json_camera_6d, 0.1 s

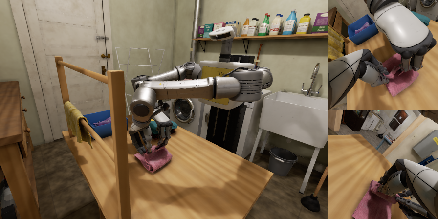R -2 142 699, -1 99 15, 67 11 -74, 0, tips 17 39 135, 24 55 136, 7 56 137, -11 52 132. L -70 161 643, 25 94 25, 61 5 -79, 2, tips 16 -36 136, 26 -54 136, 6 -56 136, -12 -51 131. Base. Camera 1252, 4 -94 -34
{"right": {"position": [-0.002, 0.142, 0.699], "rotation": [0.744, -0.092, 0.662, 0.668, 0.114, -0.735], "gripper": 0.000, "thumb": [0.017, 0.039, 0.135], "index": [0.024, 0.055, 0.136], "middle": [0.007, 0.056, 0.137], "ring": [-0.011, 0.052, 0.132]}, "left": {"position": [-0.070, 0.161, 0.643], "rotation": [0.750, -0.345, 0.564, 0.614, 0.046, -0.788], "gripper": 0.002, "thumb": [0.016, -0.036, 0.136], "index": [0.026, -0.054, 0.136], "middle": [0.006, -0.056, 0.136], "ring": [-0.012, -0.051, 0.131]}, "base": [0.000, 0.000, 0.000]}

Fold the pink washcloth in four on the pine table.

{"right": {"position": [-0.015, 0.145, 0.715], "rotation": [0.747, -0.098, 0.658, 0.665, 0.106, -0.739], "gripper": 0.000, "thumb": [0.019, 0.063, 0.126], "index": [0.022, 0.041, 0.130], "middle": [0.006, 0.046, 0.132], "ring": [-0.011, 0.052, 0.131]}, "left": {"position": [-0.083, 0.163, 0.658], "rotation": [0.753, -0.341, 0.564, 0.601, 0.007, -0.799], "gripper": 0.000, "thumb": [0.019, -0.063, 0.127], "index": [0.022, -0.041, 0.130], "middle": [0.006, -0.048, 0.132], "ring": [-0.012, -0.051, 0.131]}, "base": [0.000, 0.000, 0.000]}
